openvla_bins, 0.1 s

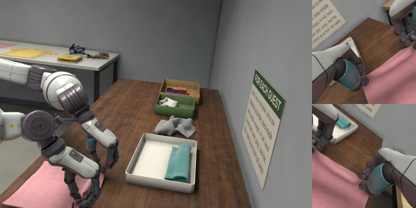R -213 273 848, -9 94 32, 99 11 -6, 3, tips 22 45 153, 29 69 154, 6 68 154. L -188 217 1015, -8 94 33, -97 -15 18, 0, tips 22 -47 153, 30 -68 155, 6 -67 154. Base. Camera 1402, 9 -94 -33

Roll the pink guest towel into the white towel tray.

127 126 127 127 128 126 0 128 128 128 128 128 128 128 128 128 128 126 127 128 128 128 0 128 128 128 128 128 128 128 128 128 128 128 128
